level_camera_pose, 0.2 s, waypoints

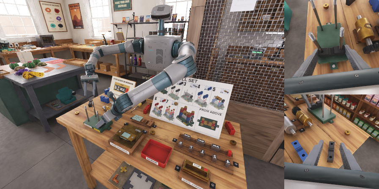R -411 455 886, 16 60 -79, -98 0 -19, 52. L -236 497 610, -59 72 35, 51 0 86, 80. Base. Camera 538, 0 46 89, 100 1 0
R397614472516560421402500481052 L441624402441572535551500586080 B500500500

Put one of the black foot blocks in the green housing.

R397617470516560422402500480052 L441624402441572535551499586104
